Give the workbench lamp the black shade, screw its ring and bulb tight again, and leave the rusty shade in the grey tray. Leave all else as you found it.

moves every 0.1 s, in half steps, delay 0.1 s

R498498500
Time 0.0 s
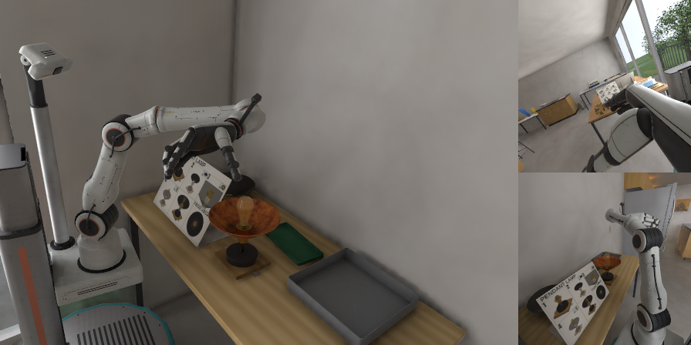C525 R469598459510543410404482481136t521485675i530648677m506649678r482650673l460647646e394605533

hold
Ri501500500m501500500r500485502l500497502
Ri503500500m502500500r501441491l502469509
Ri503500500m503500500r502417458l509424494
Rr503432425l510415454
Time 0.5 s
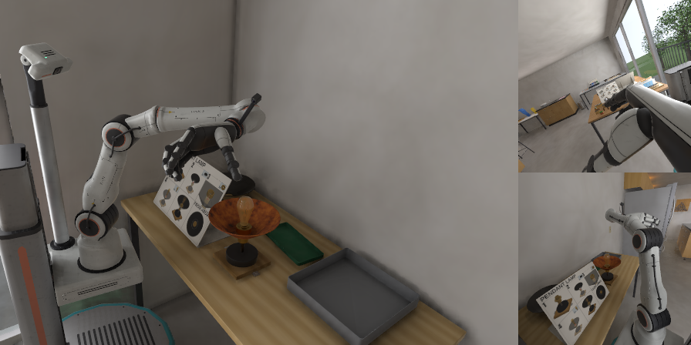C525 R469598459510543410404482481136t521485675i532648677m507649678r483606669l462625654e394605533

Rr502470436l506448436
Rl501487452
Rr501500492l500500482
Rr501500497l501500497
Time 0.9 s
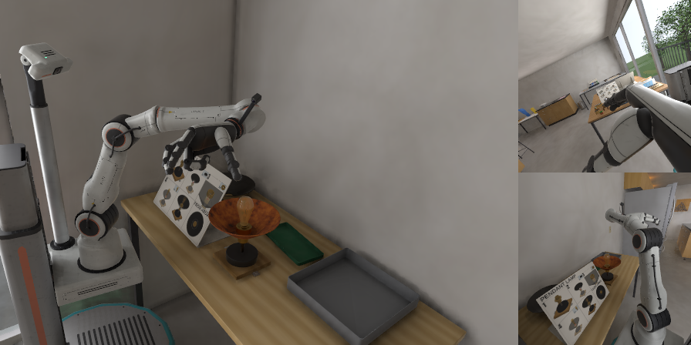C525 R469598459510543410404482481136t521484675i533648677m509649678r486557596l469554589e394605533

R498496500l501500497
R498484500l501500497e500484500
R498468500l501500497e500466500
R498456500l501501498e500458500
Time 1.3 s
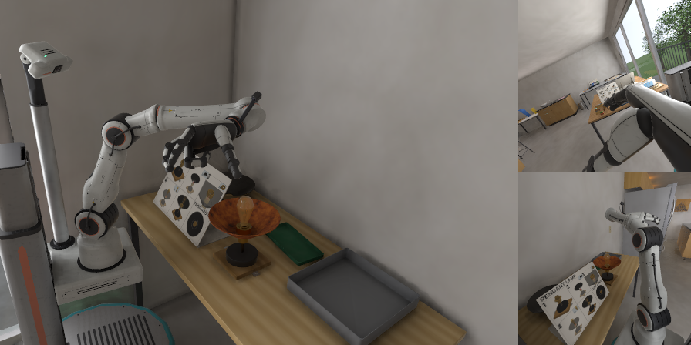C525 R469594459510543410404482481136t521484675i533648677m509649678r486557594l470554586e394602533

R498446502l500501499e502460500
R498450502l500501499e502460500
R498456500e500460500
R498460500e500460500
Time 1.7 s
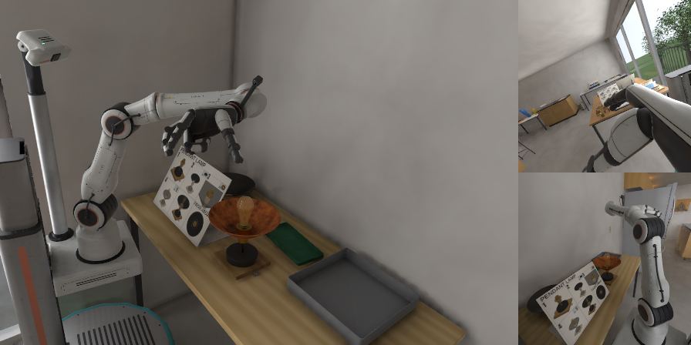C525 R469585459510543410404482481136t521484675i533648677m509649678r486557594l470555585e394595533

R498460500e500460500
R498460500e500460500
R498460500e500460500
R498460500e500460500
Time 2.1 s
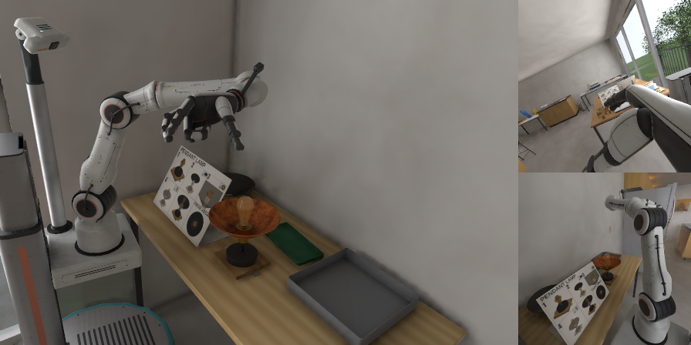C525 R469575459510543410404482481136t521484675i533648677m509649678r486557594l470555585e394584533

R498466500e498458500
R498478500e496464500
hold
hold
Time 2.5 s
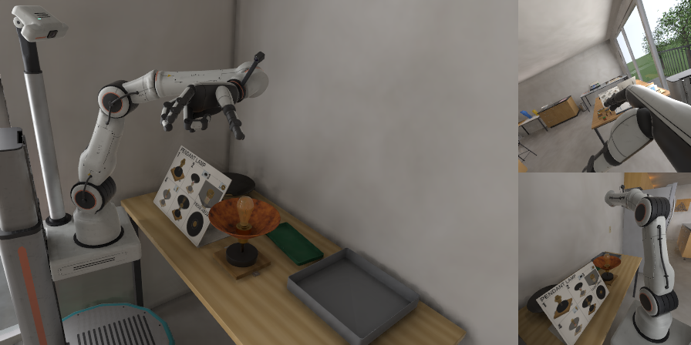C525 R469571459510543410404482481136t521484675i533648677m509649678r486557594l470555585e394577533

hold
hold
hold
R507522505507500493500t500505501i501492501m500495500
R515550510515500488500t500510501i501487501m500489500
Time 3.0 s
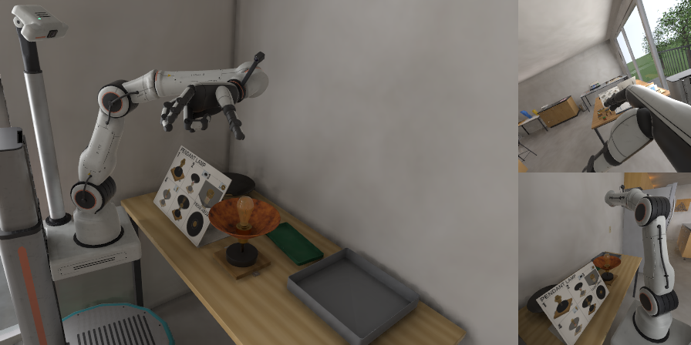C525 R469571459510543410403483480136t521484675i533648677m509649678r486557594l470555585e394578533

R524572515522502483500t500512501i500487500m500488500
R527582523526502481500t500513500i500489500m500488500
R530588531530504479500t500512500i500488500m500488500
R528588537532506478500t500512500i500487500m500488500
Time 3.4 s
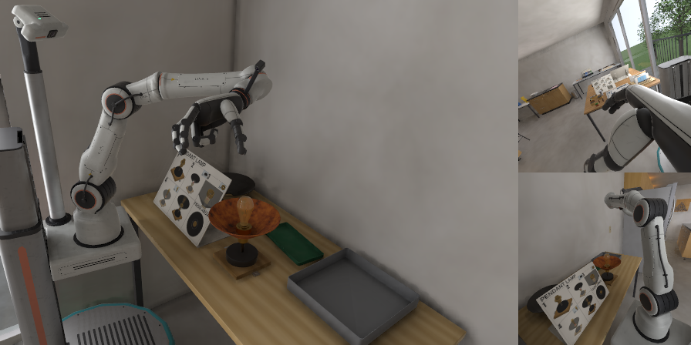C525 R476589464516556419402499481110t522501677i534630678m509634678r486557594l470555585e398579533

R525584541532508478500t500513500i500488500m500488500
R524582548532508480500t500511500i500495500m500489500
R524578556532508482500t500504500i500497500m500495500
R525574560532510482500t500503500m500496500
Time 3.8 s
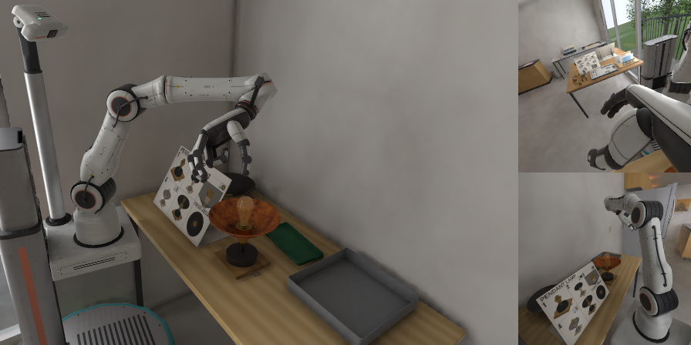C525 R482609474520570431402518489081t522515677i534618678m509618678r486557594l470555585e401581533

R524570568534512482500t500504500i500496500r500500499l500500499
R522566572534514484500t500501500i500499500r499500500
R521560576533514486500
R519556582535514488500t500499500
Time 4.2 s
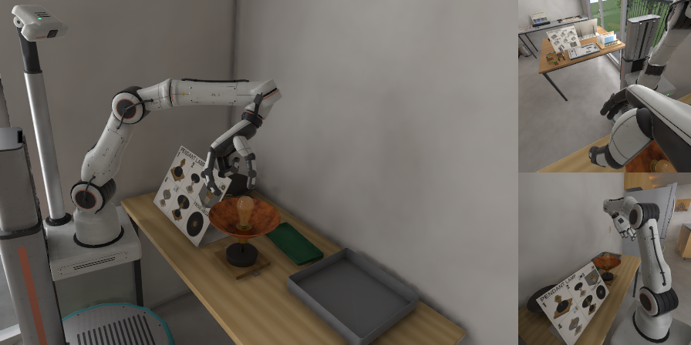C525 R487623488523580445404529503076t522518677i534615678m509616678r486557593l470555584e404582533

R518548585535514490500
R518542585533516492500l501500500
R516538589533518492500
R514534591536518494500
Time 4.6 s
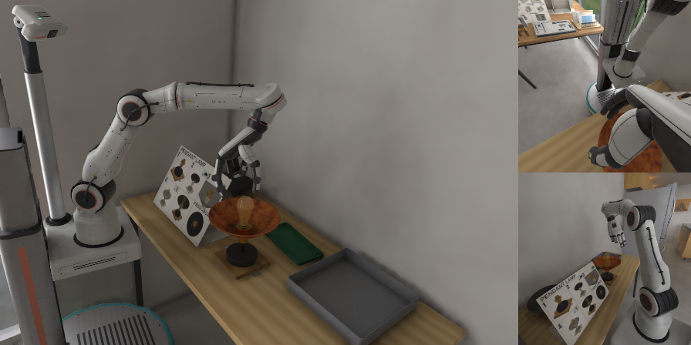C525 R492635507523590462408533523077t522517677i534616678m509616678r485557594l470555584e408584533

R512524589534518496500
R511518583532518496500
R508512568526514497500
R503504546520508500500
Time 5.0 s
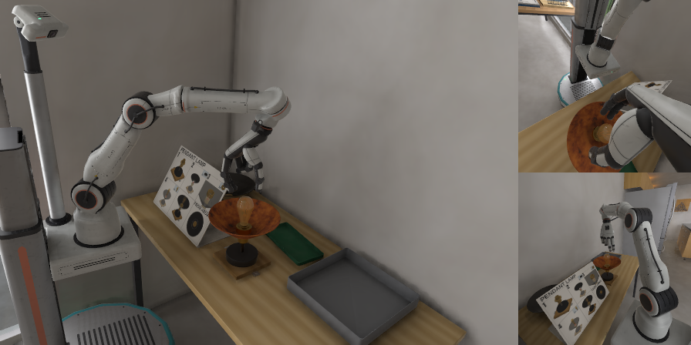C525 R495643529520596482415526546077t522517677i534616678m509616678r485557594l470555584e411586534

R501500524512504499500
hold
hold
hold
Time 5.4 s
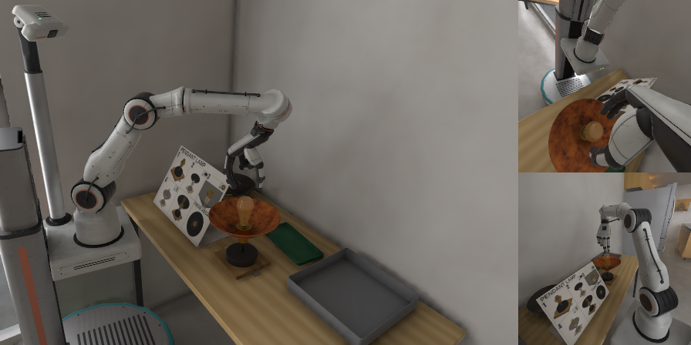C525 R496643535520597488417523550078t522517677i534616678m509616678r485557594l470555584e411586534

hold
hold
hold
R496498500
R494496499
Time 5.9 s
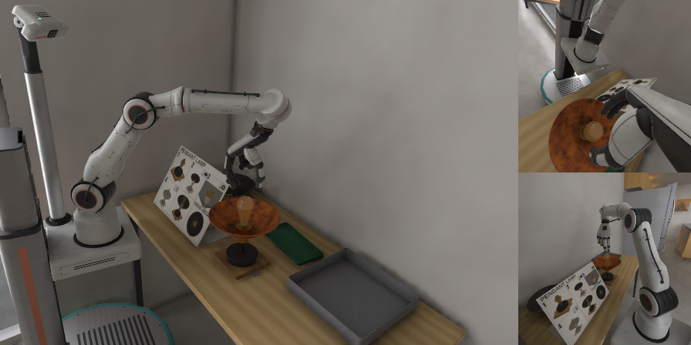C525 R496643534520597488416523550078t522517677i534616678m509616678r485557594l470555584e411586534

hold
hold
hold
R498522504t500503500i500497500m500497500
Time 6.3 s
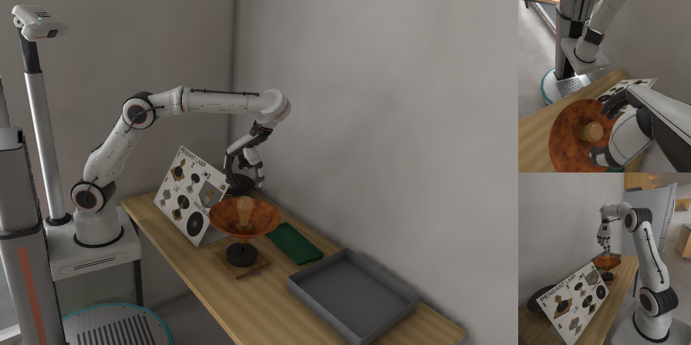C525 R495643534520597488416524550078t522517677i534616678m509616678r485557594l470555584e411586534

R497544510500498500500t500504500i500498500m500498500
R497554510t500513499i500494500m500494499r500501497l500501498
R495550509t500501500i500499500m500499500r500501500l500500501
R496546504t500509499i500494499m500494499r500500498l500500499
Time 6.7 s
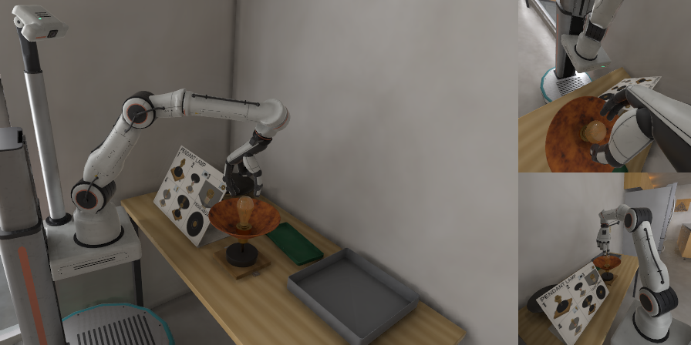C525 R495654536520597488416523549064t522525676i534611678m509611677r486557592l470556583e410585535

R496542502502498500500t500495500i500501500m500501500r500500502l501500501
R498540500
R498536498
R496520498
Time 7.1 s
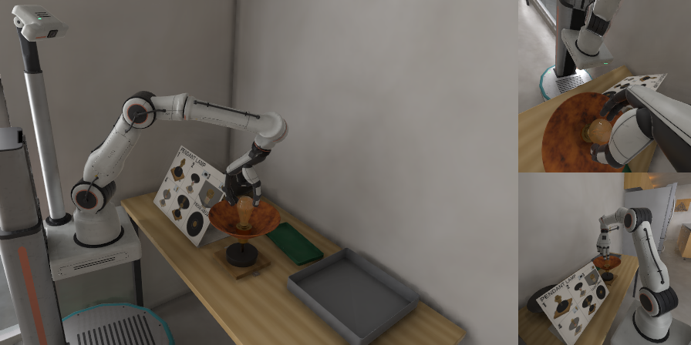C525 R495663536519597488416523549069t522521676i534612678m509612677r486557594l470556584e411586535

hold
hold
hold
Rt500503500i500497500m500498500
Rt500505500i500495500m500496500
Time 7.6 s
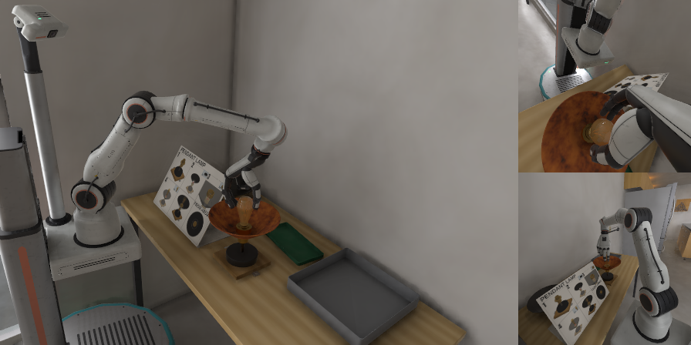C525 R495664536520597489416523548069t522521676i534611678m509612677r486557594l470556584e410585534

Ri500495500
Rt500504500i500495500m500496500
Rt500503500i500495500m500496500
Rt500503500i500495500m500496500
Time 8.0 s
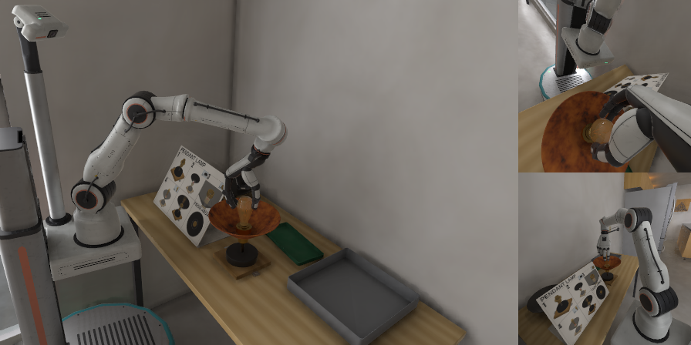C525 R495664536520597489416523548058t522526676i534604678m509606677r486557594l470556584e410585534

Rt500498500i500495500m500496500
Ri500499500m500501500
Rt500507499i500497499m500498499r500500499l500500499
Rt500515499i499494499m500495499r500500496l500500496
Rt501520497i499491498m500492498l501500496
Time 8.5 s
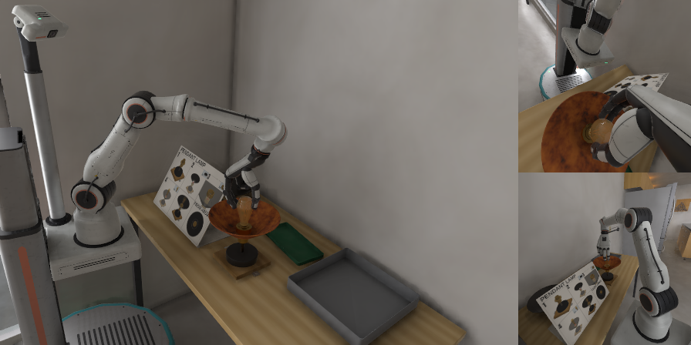C525 R495664536520597489416523548054t522528676i534601678m509604677r486557592l470556583e410585534

Rt501517497r500500496l501501496
Rt501518497i499489498m500490498r500500496l501501496
Rr500501496
Rr500501496l500501497
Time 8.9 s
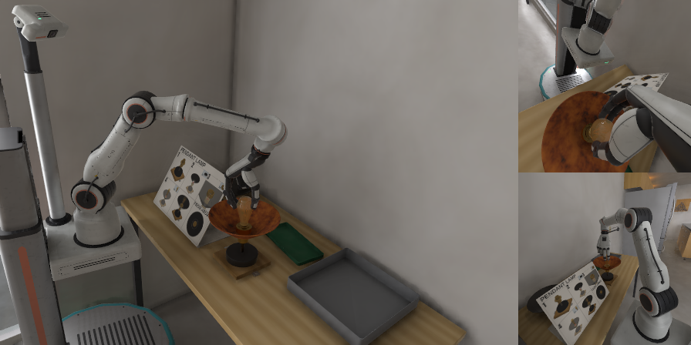C525 R495664536520597489416523549052t522529676i534600678m509603677r486557587l470557578e410585534

Rt501519497r500501496l500501497
hold
R500500500500496500500r500501496l500501497
R498500498500478500500
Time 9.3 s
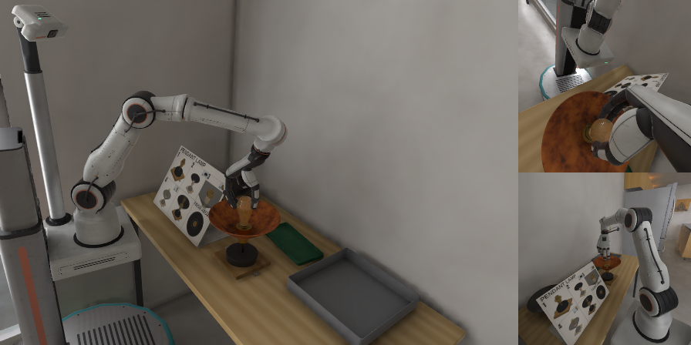C525 R495664536520597489415523548052t522529677i534600678m509603678r486558582l469558574e410585535

R498500496500456500500
R498500496500428500500r499502498l500501499
R497500494498408500500t495518496i499491498
R499500494498398500500
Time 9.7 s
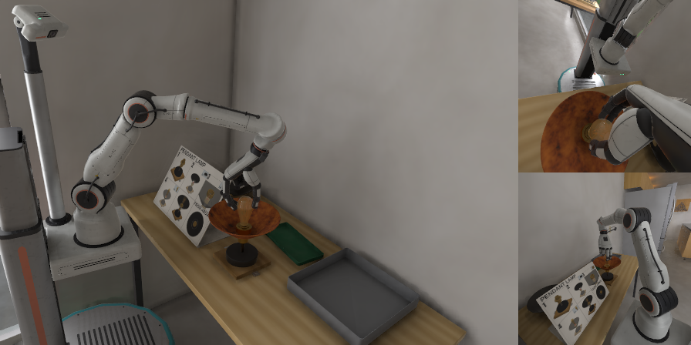C525 R495664536524597500403524502051t527528677i534599678m508602677r486560580l469560572e409585537

R500500496498398500500
R500498498498398500500
R500498498498398500500
R498498500498398500500t495520496i499494499m500493498r500501499
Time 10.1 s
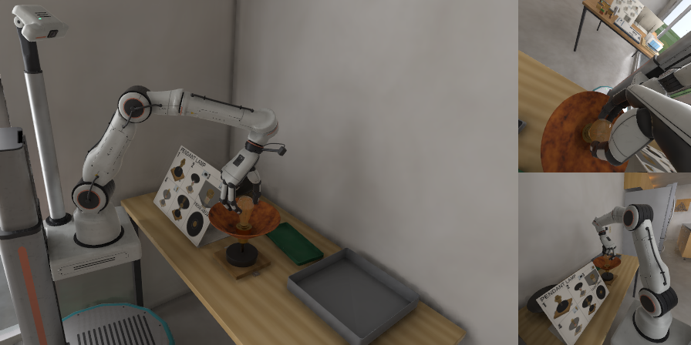C525 R496664535519597515423524441051t524528677i534598678m509602677r485560580l469560572e405582539

R498498500498396500500
R496498502498398500500
R496498502500398500500t498520496i498493498
R494498503500398500500
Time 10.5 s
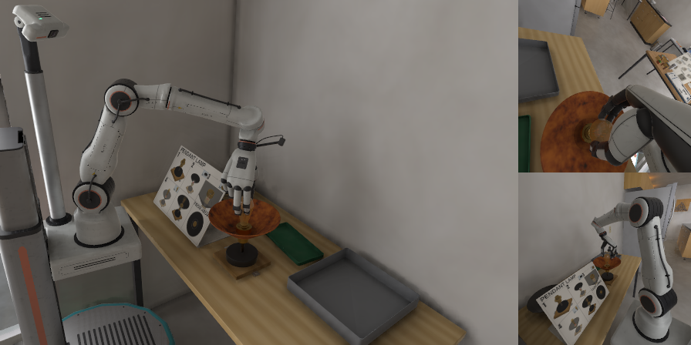C525 R497664536503597523486524404051t525528677i535599678m509602677r486561579l469560572e395578540

R494500503500398498500
R494500503500398498500
R494500501502400498500
R492500501502410498500
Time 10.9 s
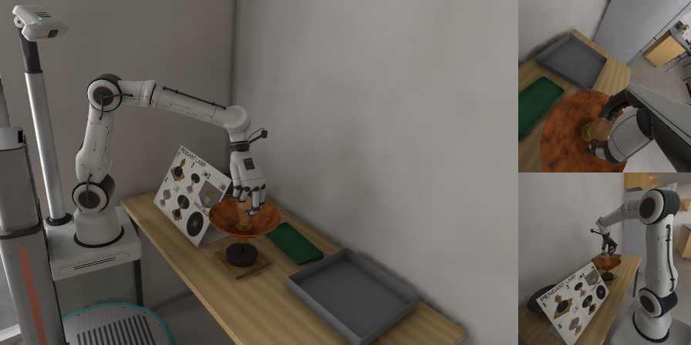C525 R497663537485597519558524422051t528529676i534601677m509603677r486561579l469560572e383575537

R492500501502418498500
R492500499502424500500
R492500499502428500500
R492500497502430500500
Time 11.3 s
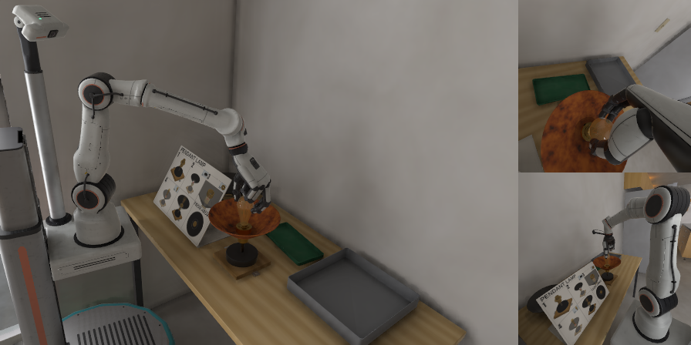C525 R497663537477597505594524477051t528530676i534602678m509604677r486561579l469560572e377574535

R492500497502432500500
R494500497502432500500
R494500497502432502500
R494500497502430502500
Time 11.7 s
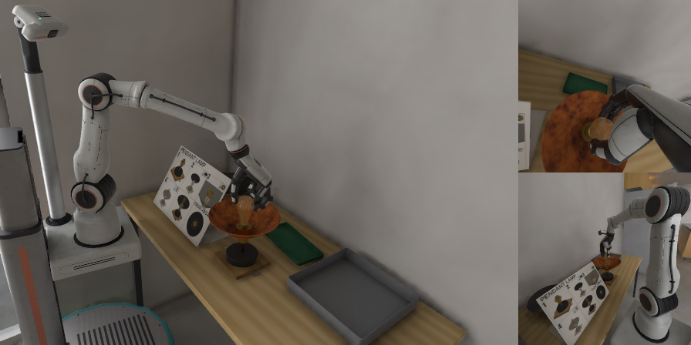C525 R496663538478597494595523521051t527531676i534602678m509605677r486561579l469560572e379574535

R494500497502430502500
R496500496500428502500
R496500496500426502500t498516497m500490498
R496500496500420502500
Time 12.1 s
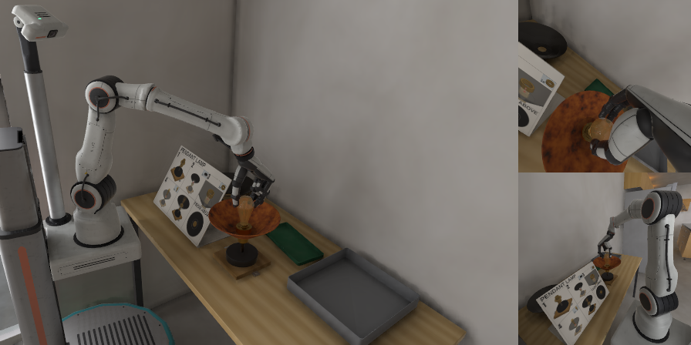C525 R496663538485597482565523573051t526531676i534602678m509604677r486561579l469560572e387576533

R496500496500420502500
R496500496500416502500
R495500494500412504500
R495500494500410504500t499517497
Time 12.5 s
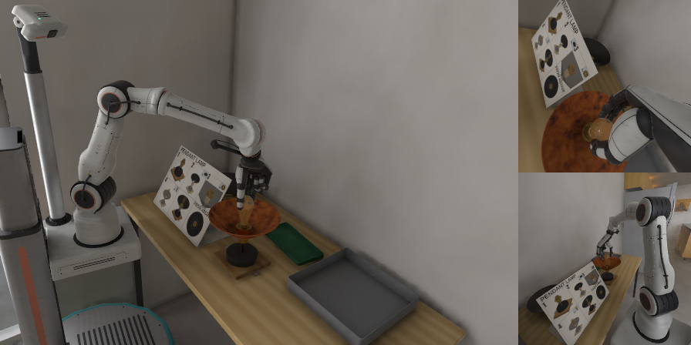C525 R495663538499597477508523597051t526530676i534601678m509604678r486561579l469560572e397579532

R496500496498412504500
R498500498498424502500
R500500498498442502500
R500500498498468504500
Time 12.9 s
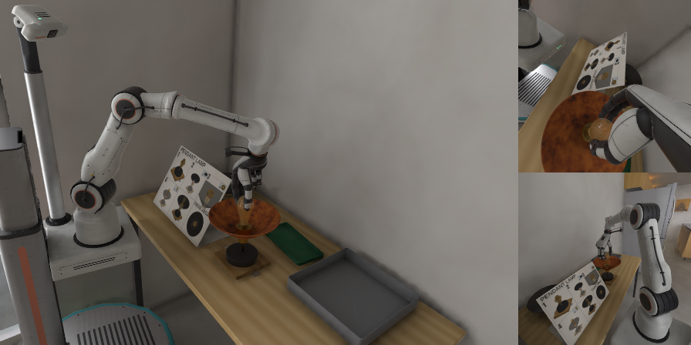C525 R495663537512597480455524586051t527530677i534601678m508603678r486561579l469560572e405582532

hold
hold
R500500500500500500500t499515497i499492499m500493498
R500500500500498500500t500506499i500497499m500497499
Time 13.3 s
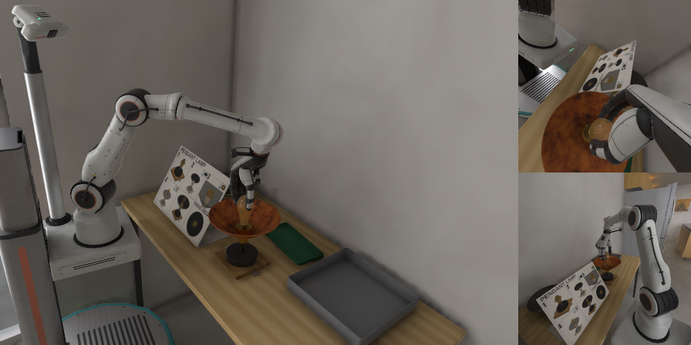C525 R495663537512597480451523584051t527530677i534601678m508603678r486561579l469560572e406583532

Rt500499500i500501500m500501500
R500500500500502500500t500499500i500501500m500501500
R500500500500520500500t499499500i500502500m500502500
R502500502498544500500t499498500i500502500m500502500
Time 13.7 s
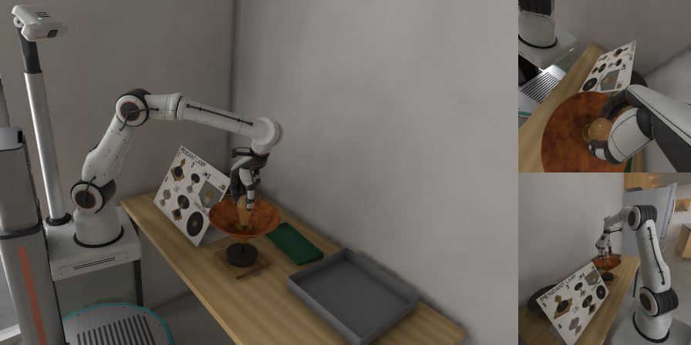C525 R495663537510597479456523587055t527528677i534603678m508605678r486561579l469560572e406583532

R502500502498566500500t499496500i499505500m500504500r500500501l500500501
R504498500500584498500t497492500i499509500m500507500r500499502l500500504
R502496498502590496500t496494500i499507500m500505500r500497509l501497507
R502496498502588496500t496497500r500498506l502496508
